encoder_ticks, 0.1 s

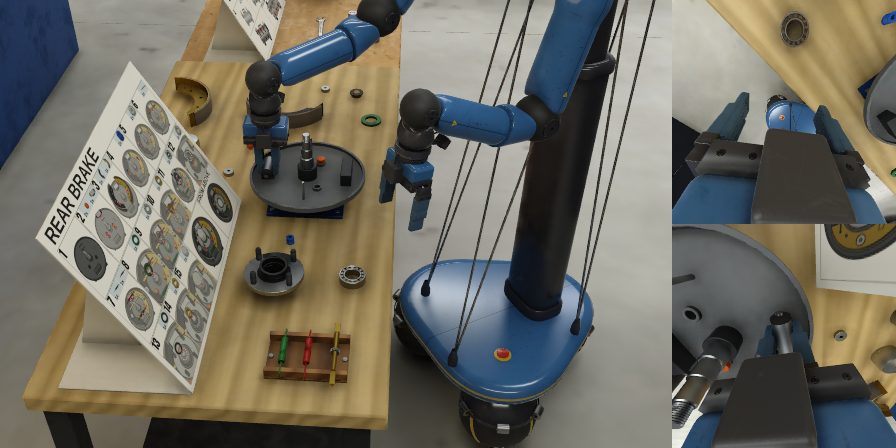R joints -13 41 47 0 -87 -47, 646 -86 935, 1 0 -100, 87 -50 1, 24. L joints 5 9 109 0 -110 0, 498 252 998, 14 1 -99, 8 -100 0, 94. Torso joints 791. Base. Camera 1182 1396 2038, -33 -70 -63, -90 43 -1
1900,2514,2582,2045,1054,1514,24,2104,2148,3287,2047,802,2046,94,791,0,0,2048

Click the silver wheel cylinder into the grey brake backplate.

1901,2513,2576,2048,1055,1513,0,2104,2152,3284,2047,800,2046,94,791,0,0,2048
